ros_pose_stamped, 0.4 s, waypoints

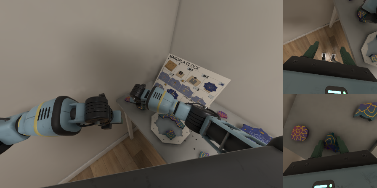R 599 -72 21, 35 -10 -93, -28 -96 0, 44. L 419 90 133, 32 -4 -95, -10 -99 1, 71. Base. Head -9 46. Camera 148 -12 594, 69 -11 -72, -15 -99 0
right_pose: {position: {x: 0.5991, y: -0.0722, z: 0.0207}, orientation: {x: 0.973, y: -0.139, z: 0.181, w: 0.027}}
right_gripper: {position: 0.0439}
left_pose: {position: {x: 0.4185, y: 0.0904, z: 0.1333}, orientation: {x: 0.985, y: -0.051, z: 0.163, w: 0.012}}
left_gripper: {position: 0.0712}
base: {forward: 0.0000, left: 0.0000, turn_left: 0.000}
head: {pan: -0.151, tilt: 0.799}

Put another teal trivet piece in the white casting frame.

right_pose: {position: {x: 0.5895, y: -0.0778, z: 0.0625}, orientation: {x: 0.988, y: -0.019, z: 0.154, w: 0.022}}
right_gripper: {position: 0.0361}
head: {pan: -0.154, tilt: 0.798}
